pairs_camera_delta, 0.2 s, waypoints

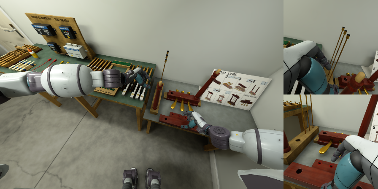R 317 195 716, -43 37 82, 30 -80 51, 47, tips 22 12 153, 22 104 155, 9 54 93. L 43 -80 621, 73 43 53, -6 81 -58, 30, tips 21 -23 153, 22 -92 155, 9 -54 93. Base. Camera 789, 0 -59 -81

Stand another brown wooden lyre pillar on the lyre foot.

R: position x=+0 y=+0 z=+0 rotation rx=-0.2 ry=-0.2 rz=-0.1 grip=+1 thumb thumb_x=+0 thumb_y=+0 thumb_z=+0 index index_x=+0 index_y=+0 index_z=+0 middle middle_x=+0 middle_y=+0 middle_z=+0 | L: position x=+4 y=+40 z=+9 rotation rx=-0.7 ry=+1.1 rz=+1.6 grip=+1 thumb thumb_x=+1 thumb_y=+1 thumb_z=+0 index index_x=+0 index_y=+0 index_z=+0 middle middle_x=+0 middle_y=+0 middle_z=-1 | base forward=+0 left=+0 turn_left=+0.0
